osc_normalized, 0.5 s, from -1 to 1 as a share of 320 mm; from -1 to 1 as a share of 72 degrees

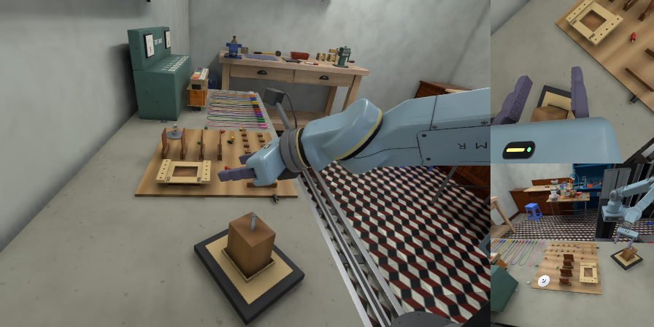R 764 -136 161, 72 -47 -50, -55 -83 -1, 58. Base. Camera 811 239 377, -11 -85 -51, -99 7 9

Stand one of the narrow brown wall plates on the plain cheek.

[0.176, -0.354, -0.005, -0.038, -0.092, 0.267, -0.61, 0.000, 0.000, 0.000]
